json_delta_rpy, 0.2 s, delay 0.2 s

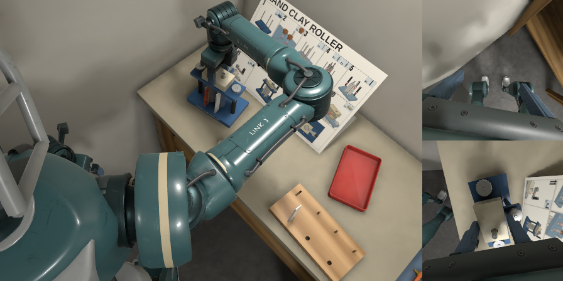R 503 -350 168, 0 0 -100, 75 -66 0, 55. L 295 62 21, 17 -3 -99, -21 -98 -1, 110. Base. Camera -110 -255 981, 44 -6 -89, -8 -100 3

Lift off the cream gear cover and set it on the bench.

{"right": {"position": {"x": 0.0, "y": -0.1, "z": 4.0}, "grip": 0.42}}
